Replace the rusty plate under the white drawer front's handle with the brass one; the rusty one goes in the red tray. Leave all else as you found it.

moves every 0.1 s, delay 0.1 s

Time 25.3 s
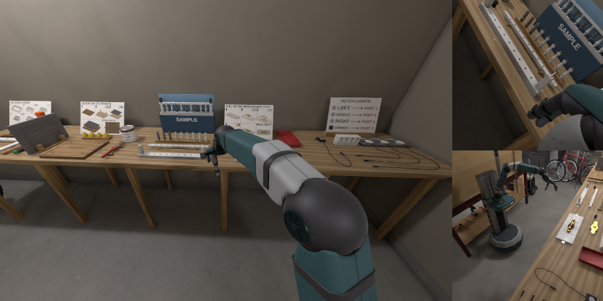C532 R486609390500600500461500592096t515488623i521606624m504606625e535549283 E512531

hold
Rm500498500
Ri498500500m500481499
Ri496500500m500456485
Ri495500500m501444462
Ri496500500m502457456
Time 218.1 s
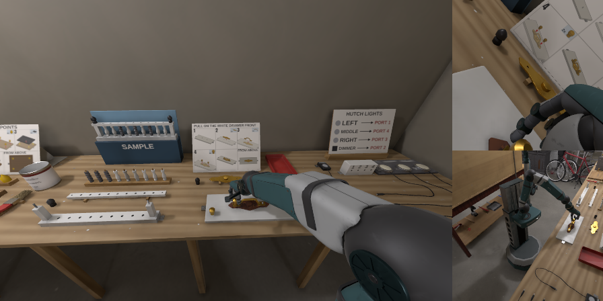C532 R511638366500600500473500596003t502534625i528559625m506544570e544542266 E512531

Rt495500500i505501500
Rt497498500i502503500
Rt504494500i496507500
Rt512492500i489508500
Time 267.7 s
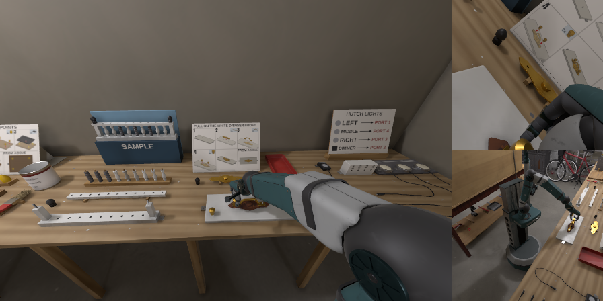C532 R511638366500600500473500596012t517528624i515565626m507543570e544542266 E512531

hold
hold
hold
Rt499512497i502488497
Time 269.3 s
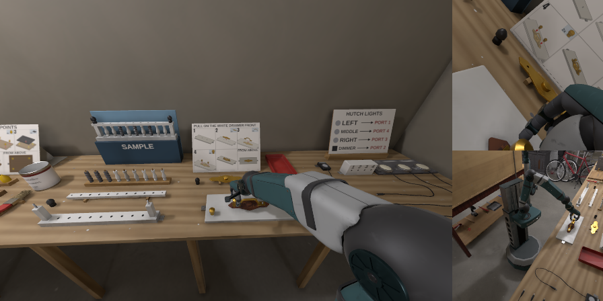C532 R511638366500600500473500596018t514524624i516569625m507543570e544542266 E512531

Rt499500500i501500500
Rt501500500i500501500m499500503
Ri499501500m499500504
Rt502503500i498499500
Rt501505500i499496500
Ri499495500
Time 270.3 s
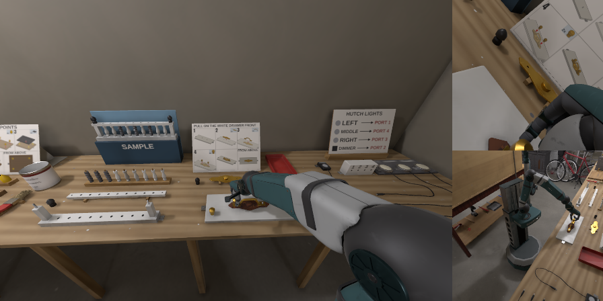C532 R511638366500600500473500596013t515527624i515565626m506543574e544542266 E512531

Rt501511497i501490497m500500497
Rm500500497
Rt501511498i501490497m500500497
Rm500500497
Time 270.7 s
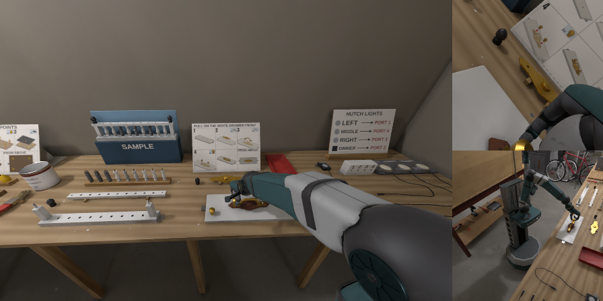C532 R511638366500600500473500596010t515528624i515564625m506543571e544542266 E512531

Rm500500497
Rm500500497
hold
Rm500500497
hold
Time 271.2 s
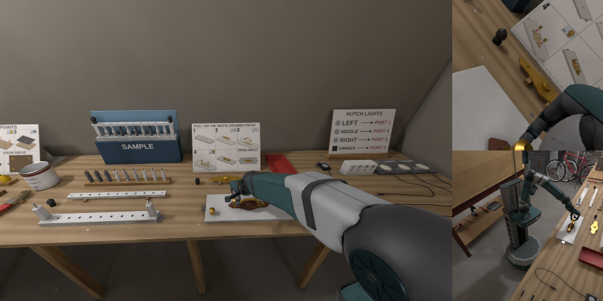C532 R511638366500600500473500596010t515529624i515564625m506543565e544542266 E512531

Rm500500497
hold
hold
Rm500501499
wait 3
Rt500508498i501492498m500500501
Rt500498500i500502500m500500502
Rt500495500i500505500m500500503
hold
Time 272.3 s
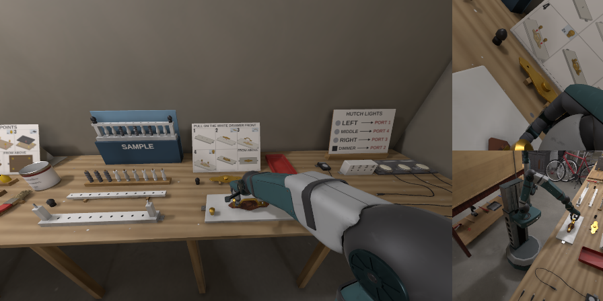C532 R511638366500600500473500596013t515528624i515566625m506544564e544542266 E512531

Rm500500503
hold
hold
Rt500504500i500496500m500500502
Rt501510499i501490499
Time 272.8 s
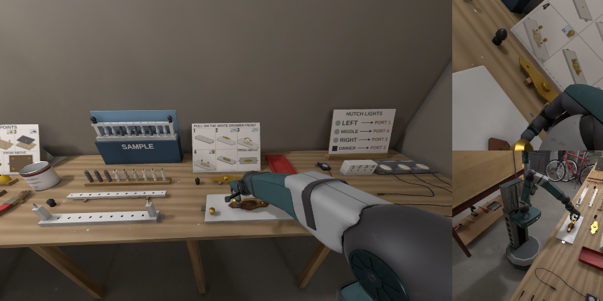C532 R511638366500600500473500596018t515524624i515570625m506544567e544542266 E512531

Rt501515497i502485497
Rt498514497i502486497
hold
Rt497513497i503487496m500500501
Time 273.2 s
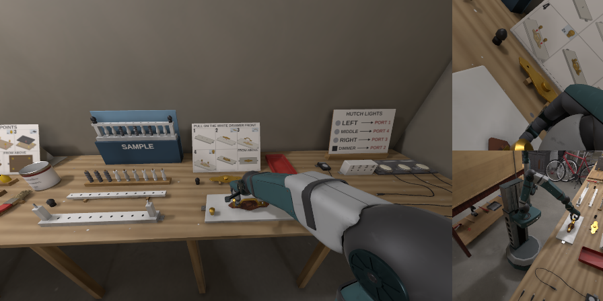C532 R511638366500600500473500596010t514529624i516564625m506544569e544542266 E512531

Rt497513497i504487496
Rt497514497i504486496
Rt498515497i504486496
Rt499516497i503486496
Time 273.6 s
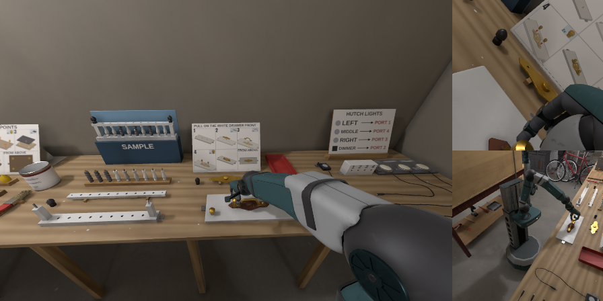C532 R511638366500600500473500596009t509530624i520563625m506544570e544542266 E512531

Rt500516498i502485496
Rt502516498i500486496
Rt497503500i503498500
Rt496500500i504501500
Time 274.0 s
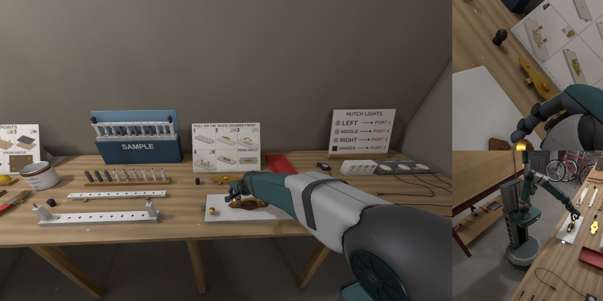C532 R511638366500600500473500596003t502534624i527559625m506544570e544542266 E512531

Rt496498500i505503500
Rt499496500i501504500
Rt506493500i495507500
Rt512492500i488507500
